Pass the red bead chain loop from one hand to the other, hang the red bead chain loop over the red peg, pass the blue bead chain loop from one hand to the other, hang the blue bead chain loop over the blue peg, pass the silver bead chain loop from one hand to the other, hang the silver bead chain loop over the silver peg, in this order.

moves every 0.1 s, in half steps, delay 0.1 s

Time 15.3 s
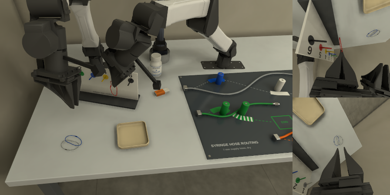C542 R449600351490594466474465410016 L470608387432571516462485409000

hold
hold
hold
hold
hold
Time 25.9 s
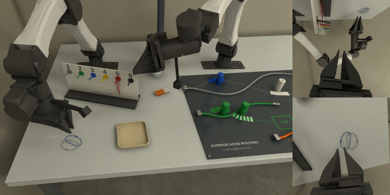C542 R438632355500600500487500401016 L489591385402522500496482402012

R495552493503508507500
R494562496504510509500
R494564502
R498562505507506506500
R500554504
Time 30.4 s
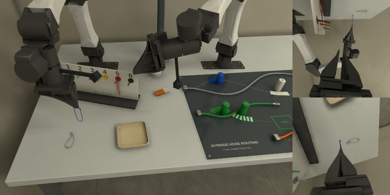C542 R444616366500599485501485401000 L489590385402522499496482402012

hold
hold
hold
hold
hold
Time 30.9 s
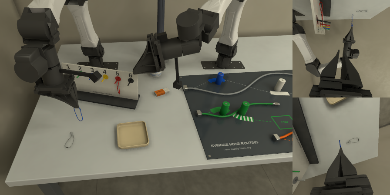C542 R444616366500599485501485401000 L489590385402522499496482402012

hold
hold
hold
R508476499
hold
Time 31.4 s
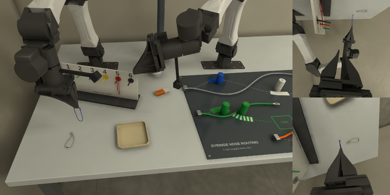C542 R444616366500599485501485401000 L489590385402522499496482402012

hold
hold
R507470506497494497500 L494486491500496511510
R505462513500492496500 L482488477501490519500
R507442519500488496500 L470478467502486532500
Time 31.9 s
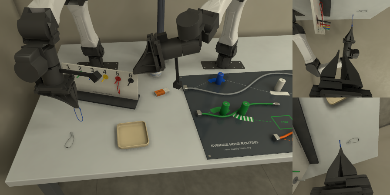C542 R444616366500599485501485401000 L489590385402521499497482402018

R509418518496484495500 L459474460502482542500
R520396514489480494500 L455480457507480551500
R533380507483474494500 L455488457511478556500
R549372500476470492500 L457494457514478557500
R564372492470466495500 L457494457514478559500
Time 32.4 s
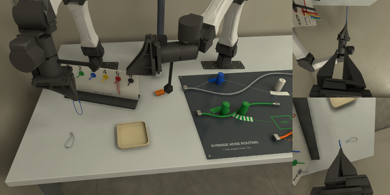C542 R445607367502599484507484402000 L484587379400503492508482402022

R574386492470466495500 L455486455513478560500
R576404496474468495500 L452482454512478558500
R561428498481474495500 L445490457511480551500
R544450498488480496500 L436492463510482543500
R528466500 L437492475507488534500
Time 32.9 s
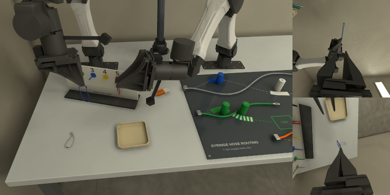C542 R455591363508595470522469408000 L476592372404479479522495403022

R518478502495492498500 L444498488504494522500
L461500494503498514500
L476500494
L489498494
hold
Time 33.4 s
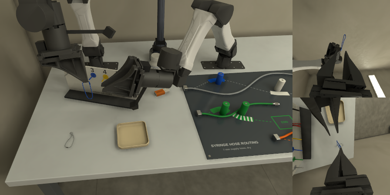C542 R458588363509594467525466409000 L467593369408469476526500403022

hold
hold
hold
hold
hold
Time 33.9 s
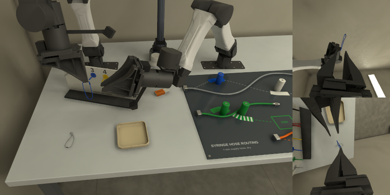C542 R458588363509594467525466409000 L467592369408468476526500403022

hold
hold
hold
hold
hold
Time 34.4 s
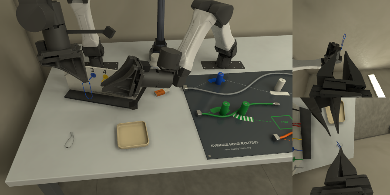C542 R458588363509594467525466409000 L467592369408468476526500403022

L487512490504496499500
L479522485504496494500
L468524478505494492500
L455524473
L449526475
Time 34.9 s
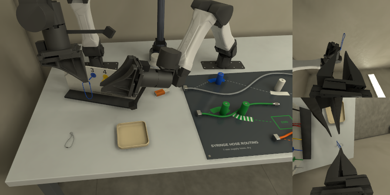C542 R458588363509594467525466409000 L467592368409468475526500404022

L449526479504498494500
L457524484502498495500
L466524490
L476524492501498497500
hold
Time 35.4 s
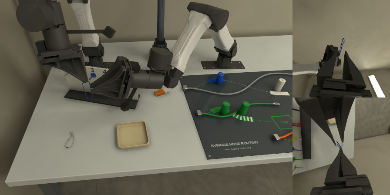C542 R458588363509594467525466409000 L460591366408469475526500404022

L486520492
hold
L491518493501498497478
hold
hold
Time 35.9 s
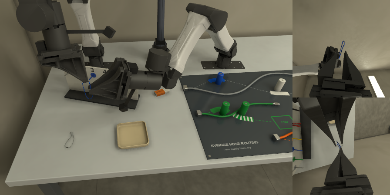C542 R458588363509594467525466409000 L459592366408469475526500404008

hold
hold
hold
L491516493
hold
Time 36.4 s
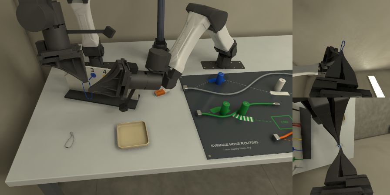C542 R458588363509594467525466409000 L459592366408469475526500403000

R508492505499494498516
hold
hold
hold
hold
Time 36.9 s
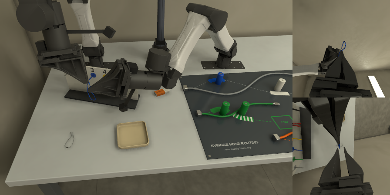C542 R458588363509594467525466409016 L459592366408469475526500403000

hold
hold
hold
hold
hold
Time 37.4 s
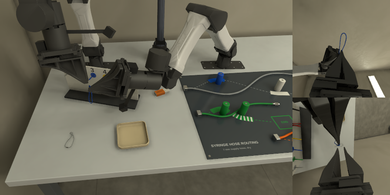C542 R458588363509594467525466409016 L459592366408469475526500403000

hold
hold
hold
hold
hold
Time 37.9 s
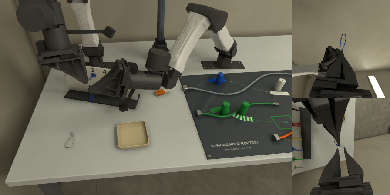C542 R458588363509594467525466409016 L459592366408469475526500403000

hold
hold
hold
hold
hold
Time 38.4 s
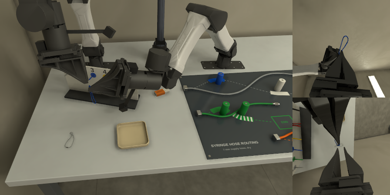C542 R458588363509594467525466410016 L459592366408469475526500403000

hold
hold
hold
hold
hold
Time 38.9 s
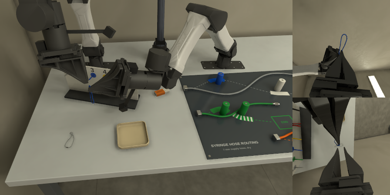C542 R458588363509594467525466410016 L459592366408469475526500403000

hold
hold
hold
R509492501499496498500 L492514495
R502500484497500497500 L491494504494502496500
